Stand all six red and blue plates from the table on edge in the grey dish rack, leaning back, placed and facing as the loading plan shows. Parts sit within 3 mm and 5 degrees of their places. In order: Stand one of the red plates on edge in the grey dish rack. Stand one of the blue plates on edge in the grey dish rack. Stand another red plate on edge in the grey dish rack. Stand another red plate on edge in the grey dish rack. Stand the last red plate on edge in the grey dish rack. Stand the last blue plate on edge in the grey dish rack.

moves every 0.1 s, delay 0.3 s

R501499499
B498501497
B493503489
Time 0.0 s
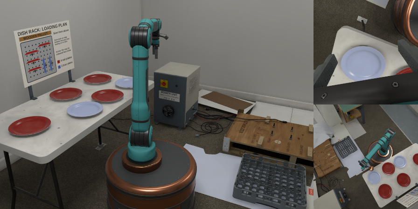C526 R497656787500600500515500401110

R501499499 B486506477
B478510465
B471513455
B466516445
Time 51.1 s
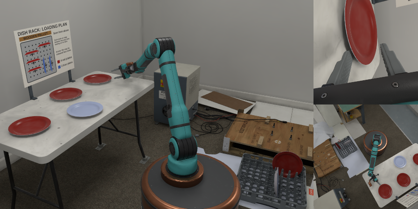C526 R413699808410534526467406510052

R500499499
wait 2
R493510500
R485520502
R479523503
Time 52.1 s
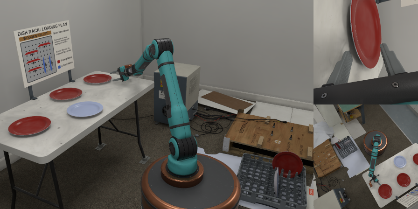C526 R408705809410534526467406510052

R485499503
hold
R497498500
hold
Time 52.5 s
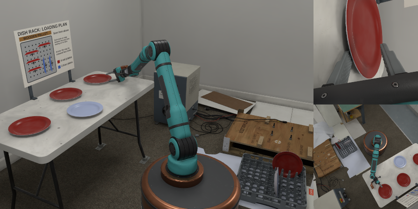C526 R400707811410535526467406510052

R500498499501500500460
R500498499501500500460
R500498499500500500460
R500498499500500500470
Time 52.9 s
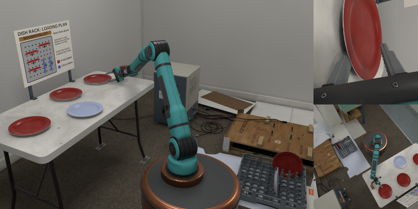C526 R400707811410534526467406510052

hold
hold
hold
hold
hold
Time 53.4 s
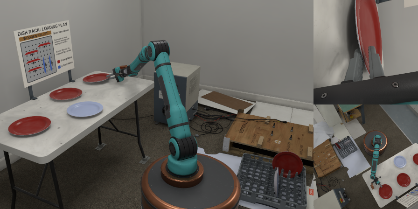C526 R400707811410534526467406510012

hold
hold
hold
R502485498499500498500
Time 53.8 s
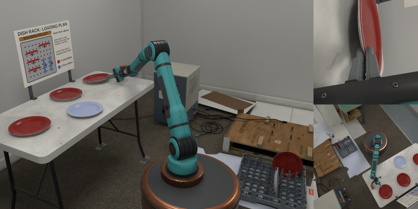C526 R400707811410535526467406510003

R505471497498500495500
R511454495498500491500
R514447495497500489500
R513456496498500491500
hold
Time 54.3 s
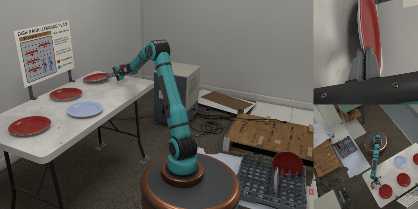C526 R401700811412540525462408512003

hold
hold
hold
hold
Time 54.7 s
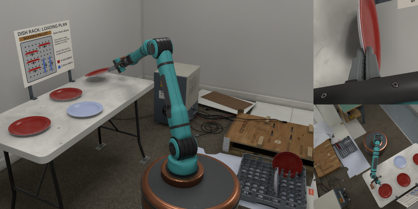C526 R404690810415547524455412513003

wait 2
R511495503501501501500
R523492507501503501500
R539488514501505501500
R551486519501506501500
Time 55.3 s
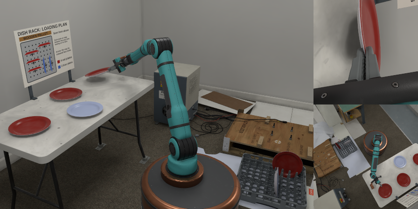C526 R404690810415547524454412513003

R560486523501507501500
R567487527500508501500
R570488529500508501500
R572490530499508500500
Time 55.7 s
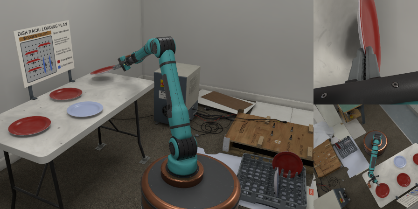C526 R419687816417547530456412515003

R572492530499508499500
R573493530499508499500
R573495530499508499500
R574497529499508499500
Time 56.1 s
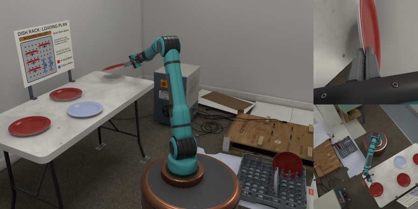C526 R441684825420547536457412520003

R574500528499508499500
R574502526499507498500
R575505524498506497500
R575507521498505497500
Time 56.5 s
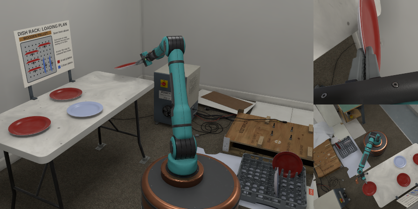C526 R461683834424549542458413525003

R576509518498505496500
R576511515498504495500
R576515512497503495500
R576518508497502494500
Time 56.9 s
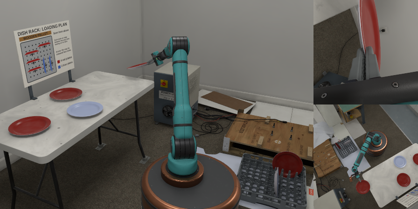C526 R488686842429553545456416530003

R575521503497500493500
R575523498497498492500
R573527492496497491500
R572530488496495490500
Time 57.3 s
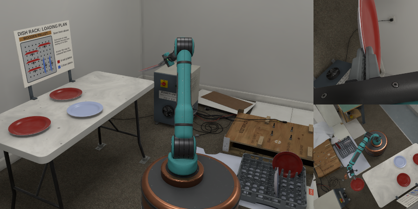C526 R509691846433559545452419534003

R570533483496494490500
R569534479495492489500
R567536475495491489500
R565537472495490489500
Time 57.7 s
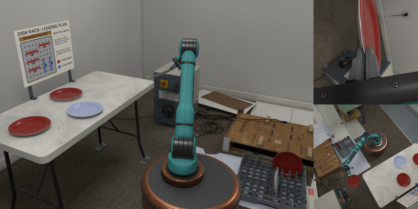C526 R535702843439569539441427536003

R563538469495489489500
R563538466495488488500
R561538464495487488500
R561538463495486488500
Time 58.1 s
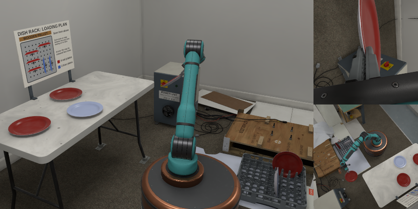C526 R556714835444578528429437533003

R560538462496486488500
R560538461496485488500
R560538460497485488500
R559538460497484489500
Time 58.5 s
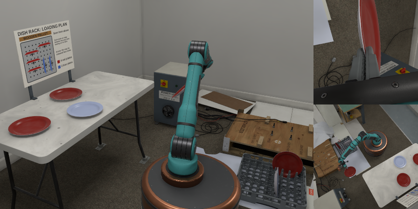C526 R573725825451585518419448526003

R560537461498484489500
R560537461498483489500
R561537462499482488500
R561536462500481488500
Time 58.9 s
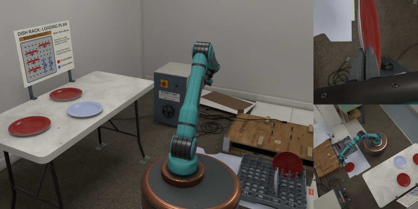C526 R595739811462592506409461511003

R562535463500481489500
R562535463501480490500
R563534464501479490500
R563534465502479490500
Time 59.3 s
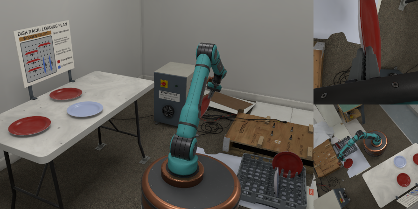C526 R611750801472596500404472496003

R563534466503478491500
R564533467503478492500
R564533468503477493500
R564532468504477494500
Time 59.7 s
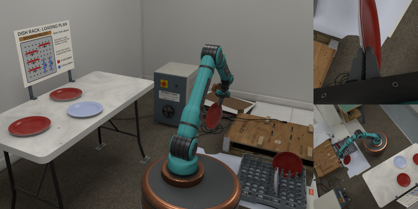C526 R632761790483599496405483474003

R565532469504477494500
R565532469504478495500
R565531470505479495500
R565531470505479496500
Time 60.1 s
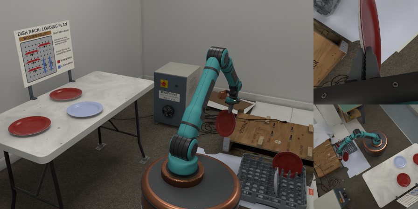C526 R654774779493600497415492448003

R565531470505480496500
R565530470505481496500
R563532469505482496500
R562533469505482496500
